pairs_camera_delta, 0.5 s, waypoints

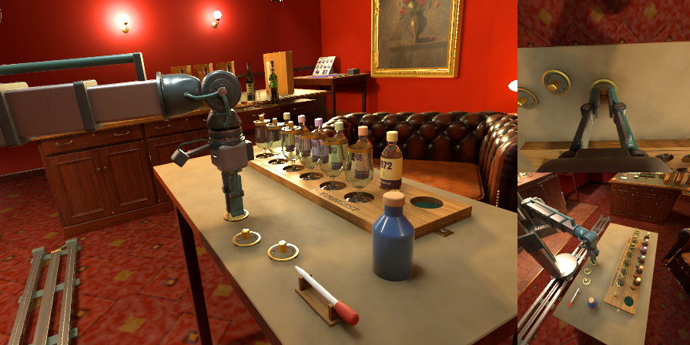R -48 68 677, 9 95 31, -44 -24 86, 13. Base. Camera 309, -9 -95 -31

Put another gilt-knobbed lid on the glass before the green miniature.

position x=+81 y=-179 z=+42 rotation rx=+0.3 ry=+0.2 rz=+0.1 grip=-13 | base forward=+0 left=+0 turn_left=+0.0
